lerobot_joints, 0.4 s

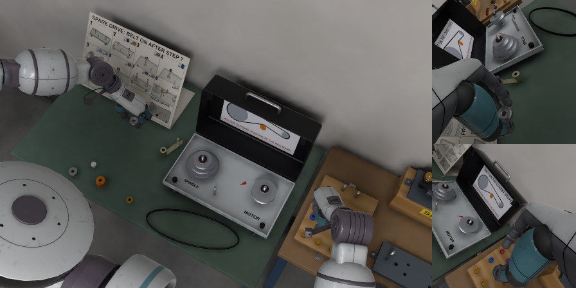R joints 7 64 15 118 78 -78 -8, 522 -457 1126, 0 0 -100, 87 49 0, 20, tips 21 30 153, 22 86 154, 9 55 93. L joints 86 57 -104 93 113 -42 -59, 636 257 909, 2 4 -100, -21 98 3, 22, tips 21 -33 153, 34 -74 155, 8 -77 155. Torso joints 566. Base. Camera -144 -411 2537, 45 20 -87, 48 -88 5
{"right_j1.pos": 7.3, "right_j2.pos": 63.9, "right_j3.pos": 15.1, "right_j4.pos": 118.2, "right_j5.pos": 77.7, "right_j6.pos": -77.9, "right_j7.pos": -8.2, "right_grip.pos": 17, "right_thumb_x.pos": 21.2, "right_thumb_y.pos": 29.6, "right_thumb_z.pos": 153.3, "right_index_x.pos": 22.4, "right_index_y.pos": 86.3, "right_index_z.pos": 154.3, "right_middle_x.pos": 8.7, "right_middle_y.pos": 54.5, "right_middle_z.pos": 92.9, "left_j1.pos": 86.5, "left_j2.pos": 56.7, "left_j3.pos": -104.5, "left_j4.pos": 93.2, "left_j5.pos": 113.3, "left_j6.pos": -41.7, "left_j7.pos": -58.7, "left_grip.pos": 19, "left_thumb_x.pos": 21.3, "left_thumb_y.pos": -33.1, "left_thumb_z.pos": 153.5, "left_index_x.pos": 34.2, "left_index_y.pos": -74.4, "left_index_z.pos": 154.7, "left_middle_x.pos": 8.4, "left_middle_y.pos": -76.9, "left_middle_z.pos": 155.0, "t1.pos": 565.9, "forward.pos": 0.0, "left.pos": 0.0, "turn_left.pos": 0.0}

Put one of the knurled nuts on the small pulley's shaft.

{"right_j1.pos": 7.3, "right_j2.pos": 63.9, "right_j3.pos": 15.4, "right_j4.pos": 118.3, "right_j5.pos": 77.7, "right_j6.pos": -77.9, "right_j7.pos": -8.2, "right_grip.pos": 17, "right_thumb_x.pos": 21.4, "right_thumb_y.pos": 29.3, "right_thumb_z.pos": 153.3, "right_index_x.pos": 22.6, "right_index_y.pos": 86.7, "right_index_z.pos": 154.4, "right_middle_x.pos": 8.7, "right_middle_y.pos": 54.5, "right_middle_z.pos": 92.6, "left_j1.pos": 92.5, "left_j2.pos": 50.4, "left_j3.pos": -110.2, "left_j4.pos": 100.9, "left_j5.pos": 98.1, "left_j6.pos": -33.9, "left_j7.pos": -30.0, "left_grip.pos": 6, "left_thumb_x.pos": 22.9, "left_thumb_y.pos": -52.4, "left_thumb_z.pos": 148.6, "left_index_x.pos": 31.9, "left_index_y.pos": -66.6, "left_index_z.pos": 152.6, "left_middle_x.pos": 8.8, "left_middle_y.pos": -68.0, "left_middle_z.pos": 151.1, "t1.pos": 565.2, "forward.pos": 0.0, "left.pos": 0.2, "turn_left.pos": 0.0}
